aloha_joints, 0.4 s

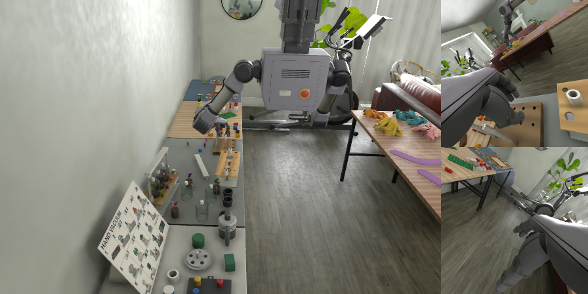R joints 23 -3 76 -3 -62 1, 619 -250 203, 0 0 -100, 100 0 0, 96, tips 15 -12 123, 26 105 124, 5 106 125, -16 106 122, -40 102 103. L joints -5 36 97 80 -65 -66, 418 328 168, 12 -20 -97, -49 84 -23, 30, tips 15 -24 124, 22 -69 125, 5 -69 125, -11 -40 66, -27 -38 60. Torso joints 688. Base. Camera -1537 257 1092, 89 4 -46, 5 -100 1
[-0.091, 0.620, 1.693, 1.401, -1.130, -1.154, 0.32, 0.015, -0.024, 0.124, 0.022, -0.069, 0.125, 0.005, -0.069, 0.125, -0.011, -0.040, 0.066, -0.027, -0.038, 0.060, 0.409, -0.047, 1.323, -0.052, -1.086, 0.013, 1.00, 0.015, -0.012, 0.123, 0.026, 0.105, 0.124, 0.005, 0.106, 0.125, -0.016, 0.106, 0.122, -0.040, 0.102, 0.103, 0.688, 0.000, 0.000, 0.000]

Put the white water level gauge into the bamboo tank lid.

[0.210, 0.373, 1.503, 0.912, -1.174, -0.812, 0.26, 0.015, -0.025, 0.124, 0.022, -0.069, 0.125, 0.005, -0.069, 0.125, -0.011, -0.041, 0.066, -0.027, -0.038, 0.060, 0.410, -0.046, 1.323, -0.051, -1.087, 0.013, 1.00, 0.015, -0.012, 0.123, 0.026, 0.105, 0.124, 0.005, 0.106, 0.125, -0.016, 0.106, 0.122, -0.040, 0.102, 0.103, 0.688, 0.000, 0.000, 0.000]
